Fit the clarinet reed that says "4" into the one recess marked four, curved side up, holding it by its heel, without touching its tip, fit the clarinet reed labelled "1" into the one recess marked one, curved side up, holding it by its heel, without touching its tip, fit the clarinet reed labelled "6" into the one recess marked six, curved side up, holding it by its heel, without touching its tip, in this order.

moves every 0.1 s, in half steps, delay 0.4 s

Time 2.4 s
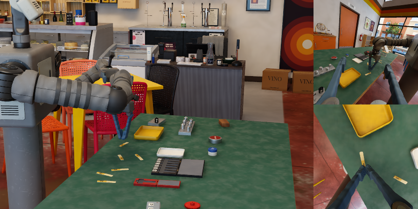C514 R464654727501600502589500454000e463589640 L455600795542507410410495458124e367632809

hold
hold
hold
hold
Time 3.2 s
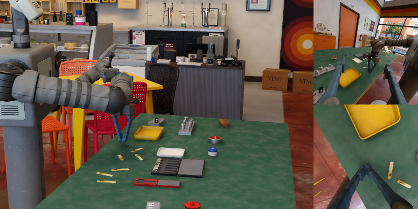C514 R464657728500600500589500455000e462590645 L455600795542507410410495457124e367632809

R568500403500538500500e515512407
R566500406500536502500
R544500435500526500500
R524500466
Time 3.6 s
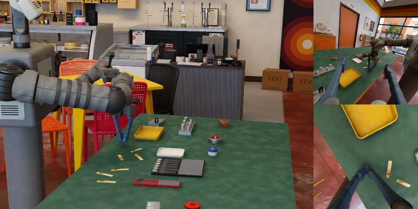C514 R466657726500600500587500451000e462590644 L455600795542507410410495457124e367632809

hold
hold
hold
hold
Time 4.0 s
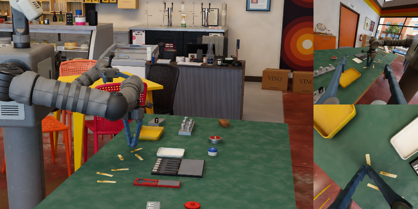C514 R476657711500600501576500435000e464591629 L455600795542507410410495457124e367632809

hold
R503512494498498502500
R506524489
R506530491
R501528494500502500500
R487520502500514500500
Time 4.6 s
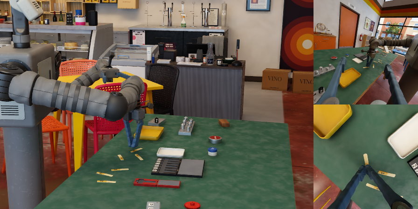C514 R476657711500600500576500435000e464591628 L455600795542507410410495457124e367632809

R473512505500530500500
R458512509500542500500
R452512510500548500500e495518503
R450512509500550502500e495516505
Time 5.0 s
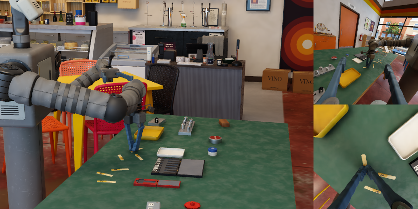C514 R477661709499600499576500435000e464593627 L455600795542507410410495457124e367632809

R450512509500550502500e497510508
R448512509500550502500e497508508
R447512511500550502500
R449512511500550502500
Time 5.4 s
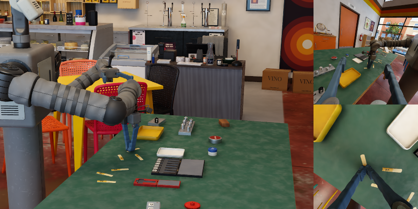C514 R473661710501600500564500423000e463595628 L455600795542507410410495458124e367632809

R449512511500550502500e496512509
R450512509500550502500e496512509
R450512509500550502500e496506509
R450512509500548502500e496508511
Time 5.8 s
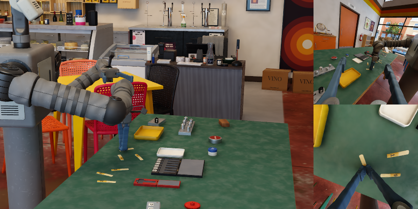C514 R465661712500600500535500406000e463596629 L455600795542507410410495458124e367632809

R450512509500548502500e496512513
R448512509500548502500e496508513
R450512509500550502500e495510515
R452510508500546502500e493514515
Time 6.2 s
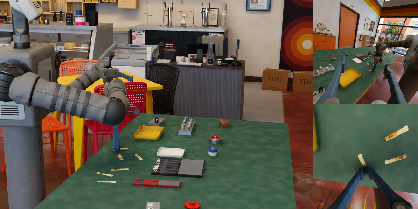C514 R457661714500600500507500400000e463597631 L455600795542507410410495458124e367632809

R456510506500542502500e494512513
R469510505500528502500
R481510503
hold
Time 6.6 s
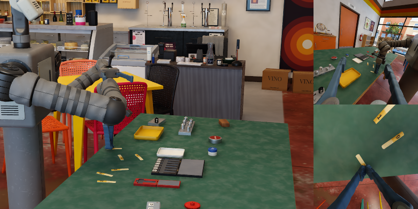C514 R450661716500600500482500402000e462597633 L455600795542507410410495458124e367632809

hold
hold
hold
hold
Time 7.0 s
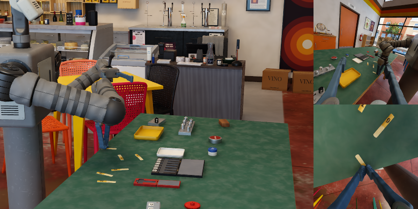C514 R444661717500600501461500408000e462598635 L455600795542507410410495458124e367632809

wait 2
R496502499
R496494499500498500500
R500494498500486500500
R506494499500470500500
R508496499500460500500
R510498500500456500500
R510500500500454500500
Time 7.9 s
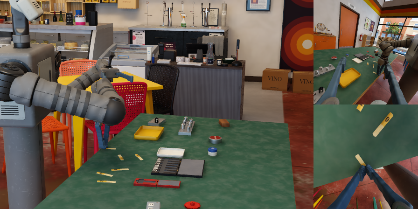C514 R444661717499600500460500408000e462598635 L455600795542507410410495457124e367632809

R510502500500456500500
R508508501500470500500
R504514501500484500500
R500512500
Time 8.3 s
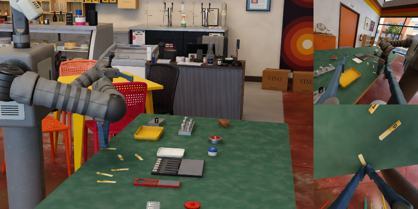C514 R445660717499600500479500402000e463594635 L455600795542507410410495457124e367632809

R498510500500500500500
R494508501500512500500
R485508505500522500500
R479508506500530500500
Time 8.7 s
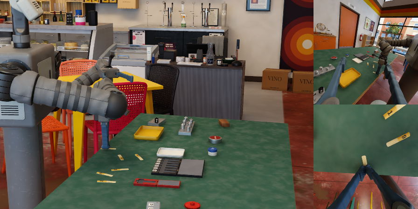C514 R446661717499600500499500400000e463592635 L455600795542507410410495457124e367632809

R474508508500534500500
R476508508500536500500
R476508508500534502500
R482508507500524500500
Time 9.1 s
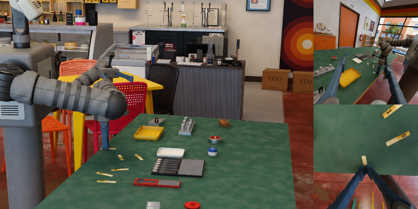C514 R446661717500600500495500400000e463593635 L455600795542507410410495457124e367632809

R489506504
R496498501
R498492500500502502514
R496492501502500511500
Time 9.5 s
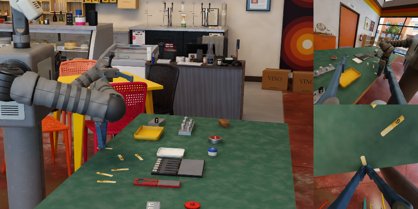C514 R442661718500600500478500403000e462595637 L455600795542507410410495457124e367632809

R492492501505498517500
R489498502508496524500
R489498502508496526500
R489500502508496526500
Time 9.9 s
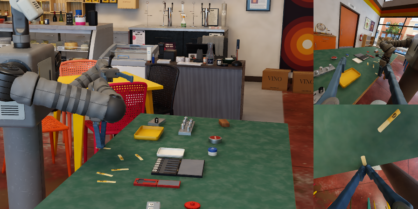C514 R440661719500600500470500405000e462596638 L455600795542507410410495457124e367632809

R489498504508496526500
R489500504508496526500
R489500502508496526500
R491500503508498524500
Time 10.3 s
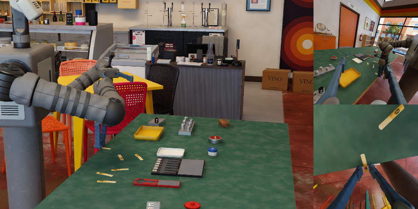C514 R439660719488599503472500404020e461599635 L455600795542507410410495457124e367632809

R491504503507498519500
R496508501504498513500
R498512500
R500510498
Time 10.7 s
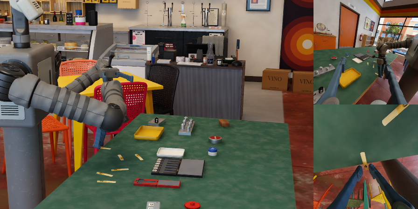C514 R437660720474596507474500403020e460603632 L455600795542507410410495457124e367632809

R500506500500500502500
hold
hold
hold
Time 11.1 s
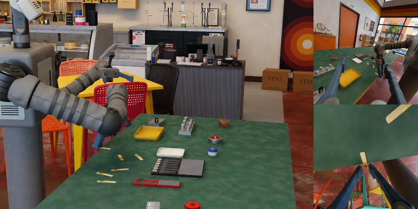C514 R436661720464593509476500403020e459606631 L455600795542507410410495457124e367632809

hold
hold
hold
R498498500500498498488
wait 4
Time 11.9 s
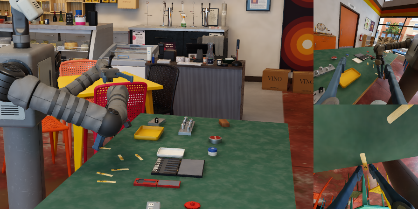C514 R436661720463592509476500403020e459607631 L455600795542507410410495457124e367632809

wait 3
R503486496e500500498
R508474491
R523460476
R540454458500498502500
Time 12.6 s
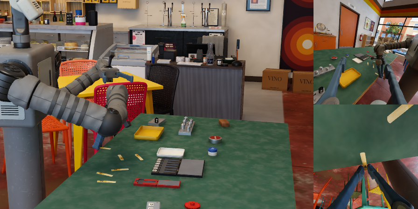C514 R436661720464593509477500403011e459607631 L455600795542507410410495457124e367632809

R557456441
R568464429500496502500
R578476418502496502500
R585486412501496504500
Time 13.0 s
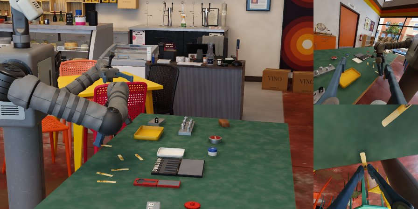C514 R438657718464593509477500403011e460605629 L455600795542507410410495457124e367632809

R590494406499496504500
R593498403499496504500
R593498403500496502500
R593498403500496502500
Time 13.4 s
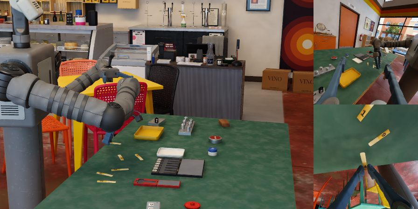C514 R450651705463592509479501402011e463599619 L455600795542507410410495457124e367632809

R593498403500496502500
R591500402500496502500
R593500403500496502500
R590500404500496502500
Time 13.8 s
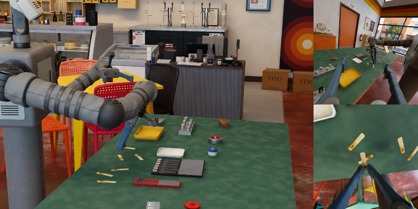C514 R466650689460591508481500402011e463592606 L455600795542507410410495457124e367632809

R590500404500496502500e501472484
R586502408500496502500e501476492
R581508413
R573512424500496500500
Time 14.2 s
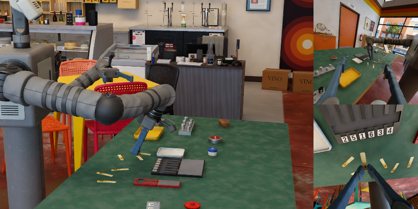C514 R482650672458591508483500401011e463586598 L455600795542507410410495457124e367632809

R560516440
R542518457498498500500
R525514474
hold
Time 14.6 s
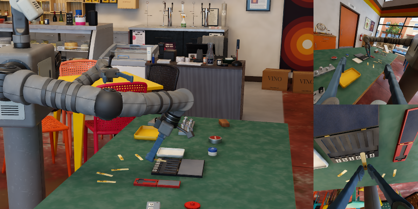C514 R496651656457590507485501401011e463582596 L455600795542507410410495457124e367632809

hold
hold
hold
hold
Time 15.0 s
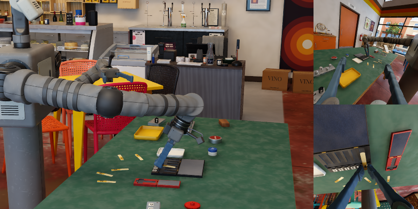C514 R503653649456590506486500401011e464581599 L455600795542507410410495457124e367632809

hold
R499510504
R497518506500498500500
R497522506
R497518504
R498516502
